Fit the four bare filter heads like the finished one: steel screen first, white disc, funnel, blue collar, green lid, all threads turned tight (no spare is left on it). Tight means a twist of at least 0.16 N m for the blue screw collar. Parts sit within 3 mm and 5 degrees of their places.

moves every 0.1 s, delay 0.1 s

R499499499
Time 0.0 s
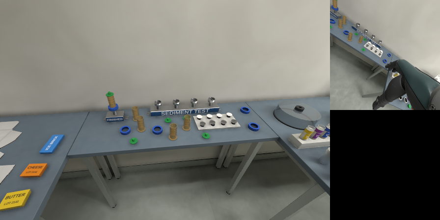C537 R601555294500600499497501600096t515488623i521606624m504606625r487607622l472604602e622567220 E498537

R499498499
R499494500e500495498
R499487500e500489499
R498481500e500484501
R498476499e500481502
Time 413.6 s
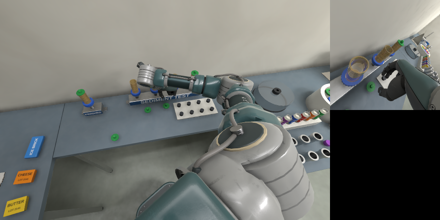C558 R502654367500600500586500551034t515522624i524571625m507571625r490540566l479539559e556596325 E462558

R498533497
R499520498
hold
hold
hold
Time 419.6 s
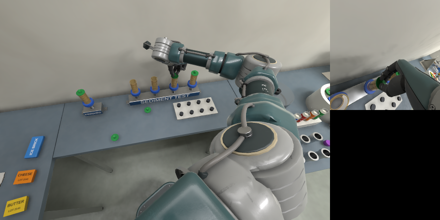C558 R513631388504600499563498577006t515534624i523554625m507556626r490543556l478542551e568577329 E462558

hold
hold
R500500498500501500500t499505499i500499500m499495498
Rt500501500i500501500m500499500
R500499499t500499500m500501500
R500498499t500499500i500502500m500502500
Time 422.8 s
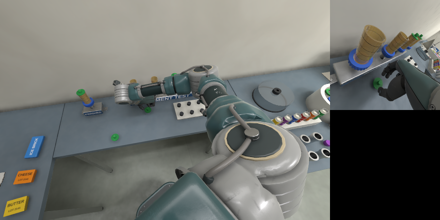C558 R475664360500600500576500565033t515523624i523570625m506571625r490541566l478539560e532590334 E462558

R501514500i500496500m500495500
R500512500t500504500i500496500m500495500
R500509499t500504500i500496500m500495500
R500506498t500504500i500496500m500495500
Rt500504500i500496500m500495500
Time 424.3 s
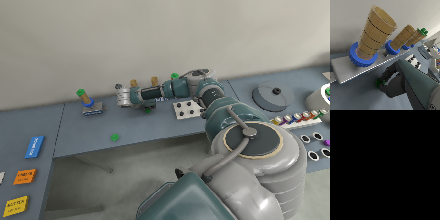C558 R475670361500600500576500565008t515533624i524553625m506558625r490541566l478539560e532592333 E462558

R501466500t501508498i499498499l501500497e508483508
R502456502500499500500t500508498i499496498m500496498r500500497l500500497e510480509
R503451503t500509497i499495498m500495498r500500497e511479509
R504449506500498500500t500510497r500500497l501500498e512478508
R505449509500497500500t501511496i499495498m500494497r500500497l501501498e512477507
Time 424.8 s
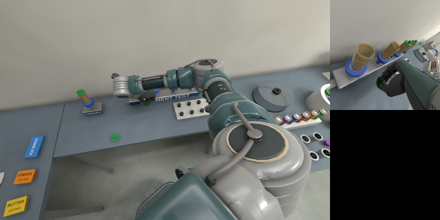C558 R476649362500600500575500566006t515535624i523553625m506558625r490540561l479539555e537581337 E462558

R506450513500496500500t501512496m499493497l500501498e512475507
R508453517500496500500r500501497l500500498
R511456522500495500500i499495498l500500498
R514461526500493500500
R515473530501492499500r500501498l500501499
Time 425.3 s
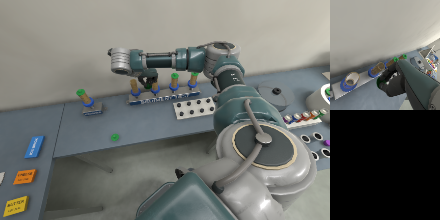C558 R480625372499600499570501571005t516536624i523553625m506557625r490541558l479540552e545570339 E462558

R514487530501493500500
R510501521501496500500
R505509510500498500500r499501499l500501499
R502509502
hold
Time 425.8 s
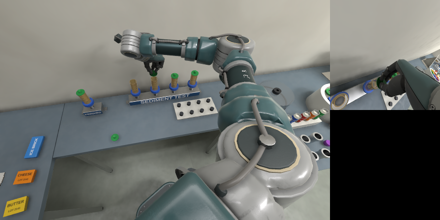C558 R486622383500600499564501577004t516536624i523553625m505557625r490542556l478542551e548568339 E462558

R500500498501500500500
hold
hold
R499504499500500498500
R499508500500500496500
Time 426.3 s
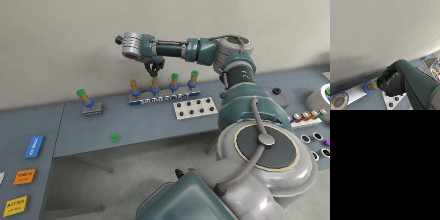C558 R486623383500600500563500577004t516536624i523553625m505557625r490543556l478542551e548568339 E462558

R498511500499500496500
R499512500500500497500t499511496m500492496
R500511499500500498500
R500508499
R500505499t499509497i499497499m500494497e497499501
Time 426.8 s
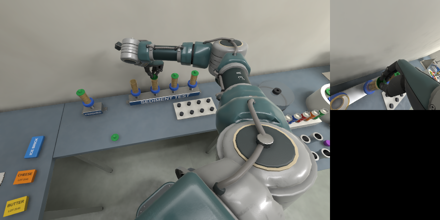C558 R486629384506600499563497577004t515536624i523553624m506557625r490543556l478542551e545571339 E462558

R500504498t499507498i499498499
R500503499
R500503498
Rm500495498
hold
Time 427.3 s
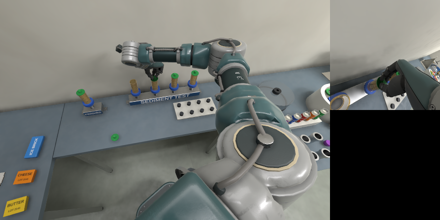C558 R486631384506600499563497577005t515535624i523553624m506557624r490543556l478542551e545571339 E462558

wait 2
R500500499500501500500t500504499i500499500m500497499
Rt501500500i500500501m500499500
Rt500499500i500501500m500501500
R499499499t500499500i500502500m500502500
R499494499t500498500i500503500m500503500
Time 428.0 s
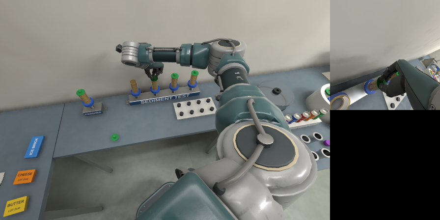C558 R486631384506600499564497577008t515533624i523554625m506558625r490543556l478542551e545571339 E462558

R499488498t500497500i500503500m500503500
R498479495t500492500i500512500m500508500r500499504l500499503
R495474490500499500500t500491500i500514500m500510500r500499503
R485480478500495500500r500498507l501498506
R475492467500492501500r500499504l501499503
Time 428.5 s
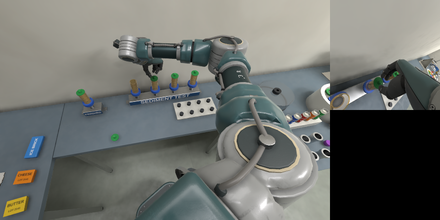C558 R484623381505600499563497577028t515525624i523567625m506568625r490542559l478541553e544568340 E462558

R470506459500491501500i500502500l500500503e485506501
R469514458500490501500r500500502l500500502e482507501
R469519458500490501500r500499503
R470522459500490501500r500500502
R470524460500490501500r500500502l501500501
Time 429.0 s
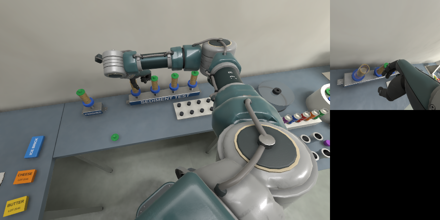C558 R468628361504600500549498587033t515523624i523571625m506570625r490540565l478540558e535573340 E462558

R471526461499490501500
R471527461499491501500
R472527462500491501500l500499501e474516493
R472528462500491501500
R472529463500491501500
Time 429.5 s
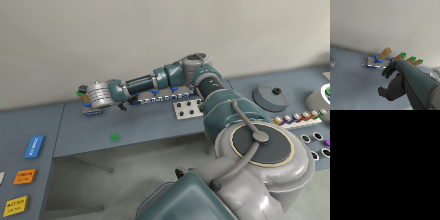C558 R453642342502600500533499595033t515523624i523571625m506570625r490540566l479539559e521583336 E462558

R473531463500492501500
R473531464500492502500e472519485
R475529466500493502500e474516485
R478527470500494501500
R484523478
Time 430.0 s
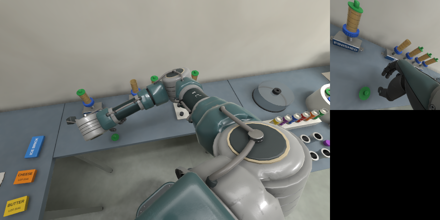C558 R439658324500600500519500598033t515523624i523571625m506570625r490540566l478539560e507593329 E462558

R490517486500498500500
R496509493
hold
hold
hold
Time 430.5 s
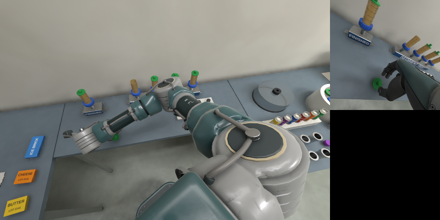C558 R435665319500600500516500599033t515523624i523571625m506570625r490540566l478539560e504596326 E462558

hold
R499499499
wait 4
R500505500t500504500i500497500m501496500
R499511500
R499514499t500504500i500497500m500496500
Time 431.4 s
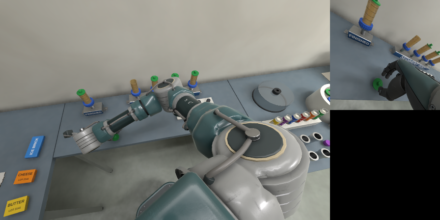C558 R435667320500600500516500599028t515525624i523568625m507568625r490540566l478539560e504597325 E462558

R499513499t500504500i500497500m500496500
R500510499i500497500m500496500
R500506499t500503500i500496500m500496500
R500503499t500503500m500496500
Rt500503500i500496500m500496500
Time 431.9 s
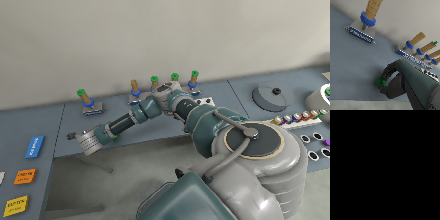C558 R435671320500600500516500599017t515530624i523563625m506562625r490540566l478539560e504599324 E462558

Rt500503500i500496500m500496500
Rt500504500m500496500
R500499499i500496500m500496500
Rt500499500i500496500m499500500
Ri500496500m500501500
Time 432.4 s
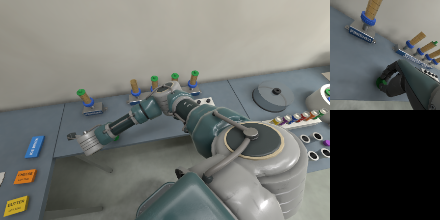C558 R435671320500600500516500599010t515533625i523558625m506558626r490540566l478539560e504599324 E462558

R500499499i500496500
R500494499i500496500e499495503
R500486500i500496500e500492506
R502474504t500503499i500500499m500498499e503488510
R505464508t500509498i499498499m500495498r500500498l501501499e508483514
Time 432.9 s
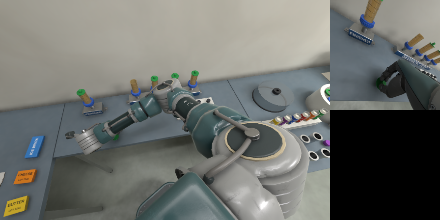C558 R435666320500600500516500599008t515532624i523552625m506559625r490540566l478539560e504596326 E462558

R508457519t501514496i499496498m499493497r500500497l501500497e514478518
R512457528t501514496i499495498m499493497l501500497e520475520
R515460535i499495498m499492497r500500497l501500497e524474519
R516462538t500511497r500500497e526474517
R516466540l501500498e527475515
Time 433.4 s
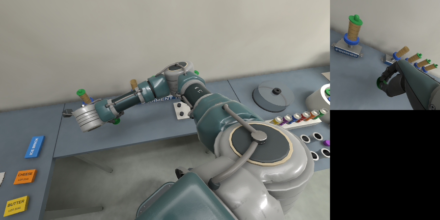C558 R441645336500600500517500599003t516536624i523551624m506558625r490540562l479539556e515584335 E462558

R517469541t500511496m500491496r500500497l500500498e528477513
R518470543e528477511
R518472545t500512496r500501497l500500498
R518474546
R519476545
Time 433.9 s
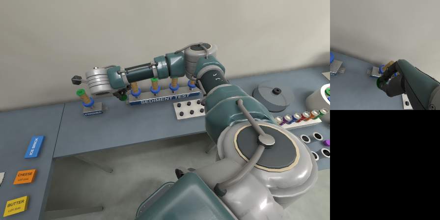C558 R451630359500600500517500599003t516536624i523551624m506558625r490540558l479539553e529572340 E462558

R518479543t499512496r500501499l500501499
R517484540501500500500
R513491531e512491501
R509497521r499501499l500501499e507493501
R504499509
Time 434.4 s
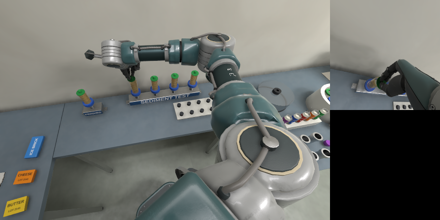C558 R459623378500600500517500599003t516536624i523551624m506558625r490541557l478541552e537567341 E462558

R501499502
hold
hold
R500500498
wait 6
R499504499499500499500
R498508499499500497500
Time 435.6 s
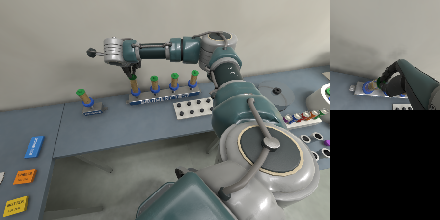C558 R459623379501600500517500599003t516536624i523551624m506558625r490542556l478541551e537567341 E462558

R497512499499500496500
R497512499499500497500t498511496i500497499m500490495r500501499l500501500
R499510499500500498500
R500507499
R500506498
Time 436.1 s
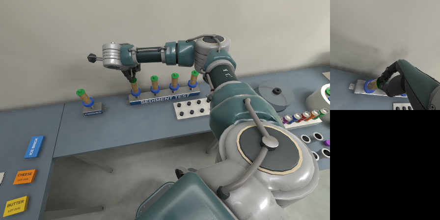C558 R459629379505600498517501599003t515535624i523550624m507558625r490543556l478542551e533569341 E462558

R499505498
R499504498
R500502498
Rt499513496i499499500
R500502499
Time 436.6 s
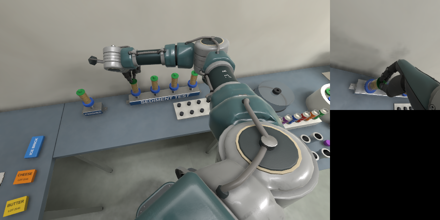C558 R458631379505600499517500599003t515535624i523550624m507557625r490543556l478542551e533570341 E462558

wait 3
Rt500507498i500499500m499495498
R500501498500501500500t500501500i501500500m500499500
Rt500499500i500501500m500501500
R501499498t500498500i500502500m500502500
R501495498t500498500i500503500m500502500
R501488498t500497500i500504500m500503500
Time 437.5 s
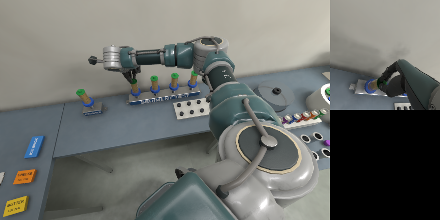C558 R459631379505600498517501598007t515533624i523551624m506560625r490543556l478542551e533570341 E462558

R502479494500500500500t500492500i500514501m500508500r500499504l501498502
R506474488t500490500i500517501m500510500l500499503
R514479474t500493500m500508500r500498507l501498505e518491500
R522488461i500507500l500499503e524495498
R527499454r500500503e526498497
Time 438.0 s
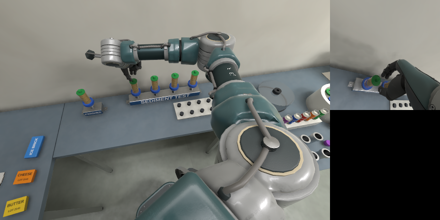C558 R463622371505600499517500598031t515523624i523569625m507570625r490541562l478540555e540566341 E462558

R527506453r500500502l500500502
R526511453r500500502
R526514454r500500502
R526517454r500500502l501500502
R525518455
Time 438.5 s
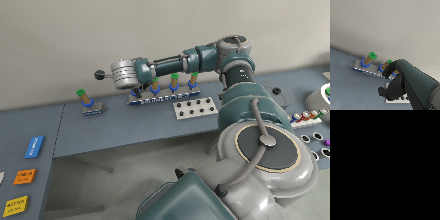C558 R476626348505600499517500598033t515523624i523570625m507571625r490541565l478540558e551569338 E462558

R523519459e512509494
R520519464499499499500e510507495
R514517474e507507496
R508514483e504507497
R504508492500500500500
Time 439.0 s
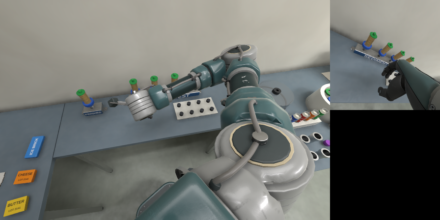C558 R486635330505600498517501599033t515523624i523570625m507571625r490541566l479540559e554574336 E462558

hold
hold
hold
hold
hold
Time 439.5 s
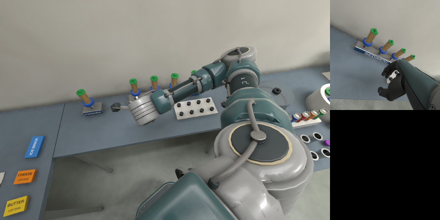C558 R487636329505600498516501599033t515523624i523570625m507571625r490541566l479540559e555575336 E462558

hold
hold
hold
hold
hold
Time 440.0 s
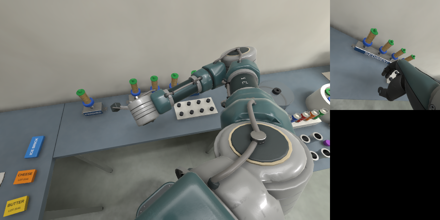C558 R487636329505600498516501599033t515523624i523570625m507571625r490541566l479540559e555575336 E462558

done
